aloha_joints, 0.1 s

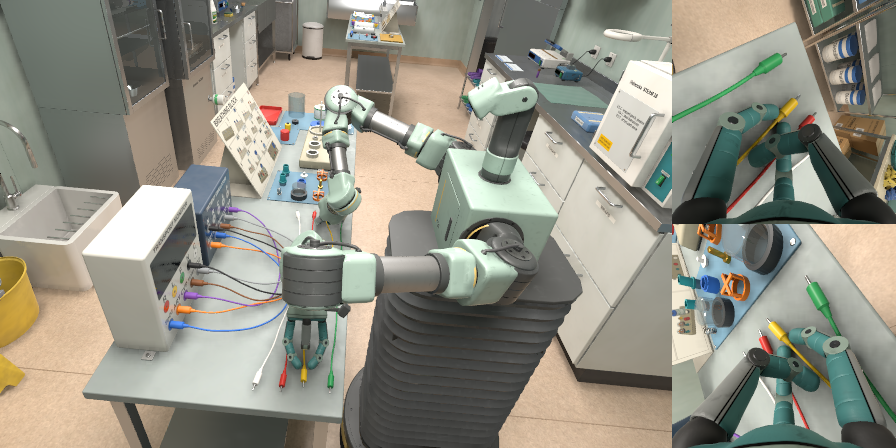R joints 108 25 -135 132 -145 119 138, 395 -292 870, 21 -67 -72, -22 68 -70, 23, tips 0 28 103, 13 8 147, -13 7 147. L joints 103 24 -125 117 -135 128 139, 399 268 870, -5 69 -72, -6 72 69, 24, tips 0 -29 103, 14 -8 147, -13 -8 147. Torso joints 307. Base. Camera 357 798 1614, 0 -82 -58, -100 -6 7
[1.791, 0.413, -2.182, 2.046, -2.359, 2.230, 2.429, 0.17, 0.000, -0.029, 0.103, 0.014, -0.008, 0.147, -0.013, -0.008, 0.147, 1.887, 0.430, -2.349, 2.311, -2.525, 2.072, 2.415, 0.16, 0.000, 0.028, 0.103, 0.013, 0.008, 0.147, -0.013, 0.007, 0.147, 0.307, 0.000, 0.000, 0.000]

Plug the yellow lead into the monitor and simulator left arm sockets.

[1.779, 0.423, -2.192, 2.048, -2.373, 2.220, 2.434, 0.17, 0.000, -0.029, 0.103, 0.014, -0.008, 0.147, -0.013, -0.008, 0.147, 1.877, 0.441, -2.363, 2.302, -2.543, 2.061, 2.412, 0.16, 0.000, 0.029, 0.102, 0.013, 0.008, 0.147, -0.013, 0.007, 0.147, 0.307, 0.000, 0.000, 0.000]
